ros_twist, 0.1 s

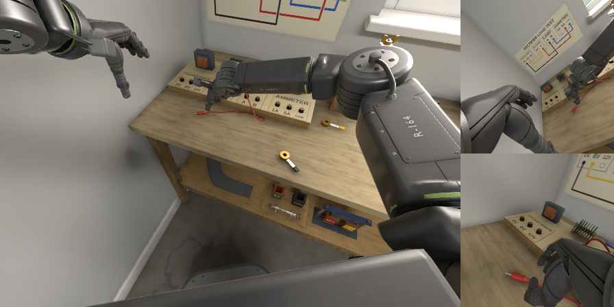R 661 -8 42, 3 41 -91, 99 -14 -3, 13, tips 14 22 90, 14 58 92, 6 36 62, -8 34 55, -18 33 50. L 487 119 281, 23 -7 -97, -92 29 -24, 81, tips 13 10 103, 18 -89 104, 3 -90 105, -11 -90 102, -24 -88 86. Base. Camera 126 -10 483, 58 -9 -81, -15 -99 0

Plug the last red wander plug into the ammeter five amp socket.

right_twist: {linear: {x: -0.001, y: -0.002, z: -0.010}, angular: {x: 0.04, y: -0.12, z: 0.10}}
right_gripper: {position: 0.013}
right_thumb: {thumb_x: 0.000, thumb_y: 0.000, thumb_z: 0.000}
right_index: {index_x: 0.000, index_y: 0.000, index_z: 0.000}
right_middle: {middle_x: 0.000, middle_y: 0.000, middle_z: 0.000}
right_ring: {ring_x: 0.000, ring_y: 0.000, ring_z: 0.000}
right_little: {little_x: 0.000, little_y: 0.000, little_z: 0.000}
left_twist: {linear: {x: 0.001, y: -0.003, z: 0.000}, angular: {x: 0.00, y: 0.00, z: 0.00}}
left_gripper: {position: 0.081}
left_thumb: {thumb_x: 0.000, thumb_y: 0.000, thumb_z: 0.000}
left_index: {index_x: 0.000, index_y: 0.000, index_z: 0.000}
left_middle: {middle_x: 0.000, middle_y: 0.000, middle_z: 0.000}
left_ring: {ring_x: 0.000, ring_y: 0.000, ring_z: 0.000}
left_little: {little_x: 0.000, little_y: 0.000, little_z: 0.000}
cmd_vel: {linear: {x: 0.000, y: 0.000}, angular: {z: 0.00}}
